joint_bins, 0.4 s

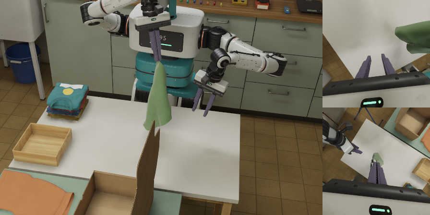R joints 121 5 -69 73 107 -104 47, 424 56 378, 19 23 -96, 51 -85 -10, 2. L joints 88 62 -68 113 103 -98 43, 407 239 151, 2 -21 -98, -18 -96 20, 40. Torso joints 282. Base. Camera 1808 392 1184, -79 -18 -59, -25 97 3

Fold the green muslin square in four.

128 128 128 128 128 128 128 0 128 128 128 128 128 128 128 80 128 128 128 128
